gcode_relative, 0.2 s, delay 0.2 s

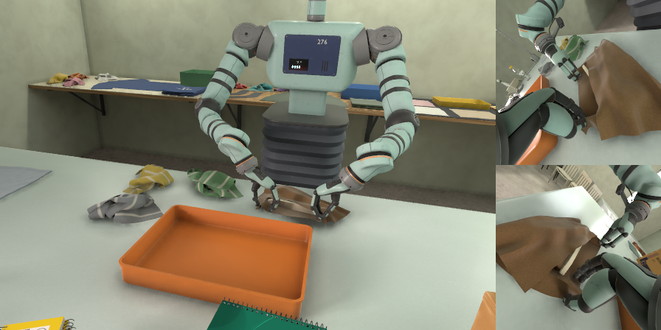R 450 -70 12, 0 0 -100, 24 97 1, 31, tips 13 20 104, 18 61 105, 3 65 105. L 501 103 36, 1 1 -100, 0 100 1, 0, tips 12 -38 102, 17 -47 105, 2 -45 104. Base. Camera 1283 77 470, -90 -22 -37, -25 97 3

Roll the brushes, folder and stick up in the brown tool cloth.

T1 G91 G1 X0.0 Y0.0 Z0.0 A0.0 B0.0 C0.0 S0.0
T1 M100 (thumb) -1.2 -8.2 5.0
T1 M100 (index) 0.5 2.8 2.4
T1 M100 (middle) 0.0 -1.3 0.2
